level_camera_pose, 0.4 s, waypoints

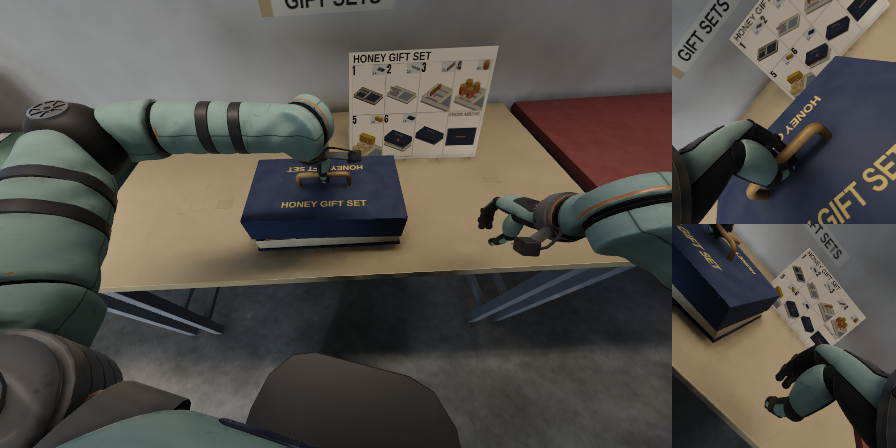R 276 368 232, -1 100 0, -4 0 100, 22, tips 13 22 104, 18 57 105, 3 56 105. L -43 370 389, 0 100 -8, 1 -8 -100, 0, tips 13 -38 101, 19 -42 103, 4 -40 101. Base. Camera 509, -3 82 58, 100 4 0
R569592308499600500496500600022t500500500i500500500m500500500 L489592347500600492501492400000t500500500i500500500m500500500 B500500500

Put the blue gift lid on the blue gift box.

L489598347499600495501495400000t503482491i497513493m500503499
